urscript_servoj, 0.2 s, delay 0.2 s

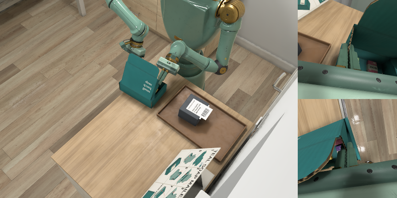R joints 106 21 -104 103 -136 87 64, 534 -47 942, 40 3 -92, -3 -100 -5, 2. L joints 24 16 -40 127 1 -98 79, 525 139 943, 92 13 -38, 15 -99 4, 2. Torso joints 289. Base. Camera 1219 616 2061, -43 -34 -84, -64 77 2
servoj([1.8460, 0.3641, -1.8139, 1.7971, -2.3724, 1.5186, 1.1186]) # right
rq_move(250) # right
servoj([0.4155, 0.2752, -0.7049, 2.2151, 0.0167, -1.7191, 1.3829]) # left
rq_move(250) # left
set_torso([0.289])
set_base([0.000, 0.000, 0.0000])

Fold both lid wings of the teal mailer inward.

servoj([1.9040, 0.3123, -2.0926, 2.0568, -2.8581, 1.4997, 1.5906]) # right
rq_move(255) # right
servoj([0.3229, 0.4284, -0.9175, 2.0901, -0.6014, -1.4311, 1.7509]) # left
rq_move(255) # left
set_torso([0.287])
set_base([0.000, 0.000, -0.0002])
